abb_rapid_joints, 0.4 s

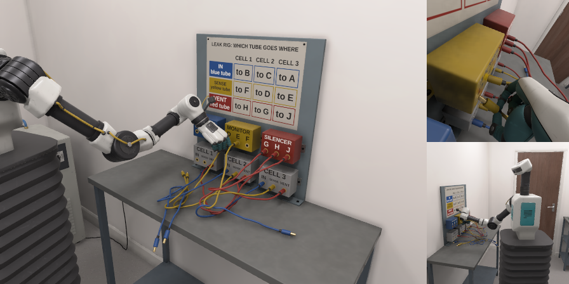R joints 33 27 70 -15 -91 99, 517 -564 158, 32 -8 -94, -30 -95 -2, 0, tips 18 37 106, 20 56 108, 7 45 63, -10 43 56, -22 42 51. Torso joints 442. Base. Camera -557 -994 636, 86 37 -36, 40 -91 1
MoveAbsJ [33.1,27.3,69.5,-14.7,-91.0,99.5], vmax, fine, tool0;
g_MoveTo 0.0;
Set_thumb [17.9,37.1,106.0];
Set_index [19.7,55.7,107.7];
Set_middle [6.6,44.6,62.6];
Set_ring [-10.3,43.1,56.3];
Set_little [-21.9,41.6,51.1];
Set_torso [442.5];
Set_base [0.0,0.0,0.0];

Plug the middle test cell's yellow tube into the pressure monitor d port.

MoveAbsJ [36.6,27.1,67.8,-15.6,-94.5,95.2], vmax, fine, tool0;
Set_thumb [18.7,45.2,101.8];
Set_index [20.7,47.8,103.3];
Set_middle [6.6,44.8,63.2];
Set_ring [-10.4,43.4,56.2];
Set_little [-21.4,41.3,51.0];
